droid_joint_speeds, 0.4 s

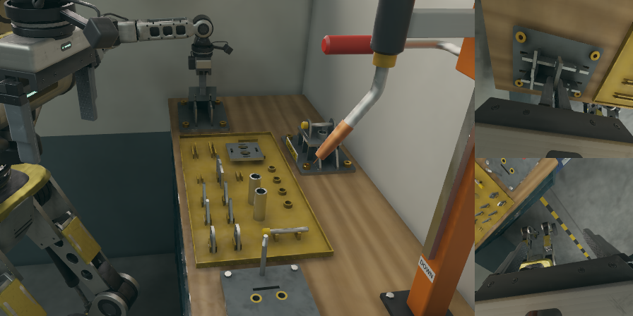R joints -11 139 39 98 141 -99 35, 350 -257 396, 0 0 -100, 0 -100 0, 110. L joints 107 113 -102 88 83 -94 0, 213 639 94, 0 0 -100, 40 -92 0, 6. Torso joints 346. Base. Camera 683 -681 653, -22 84 -50, 96 27 4

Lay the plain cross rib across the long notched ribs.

[0.00, 0.01, 0.01, -0.03, 0.01, -0.02, -0.01, 0.00, 0.01, 0.00, -0.03, 0.00, 0.00, 0.02, 0.00, 1.00, -0.009, 0.000, 0.000, 0.000]
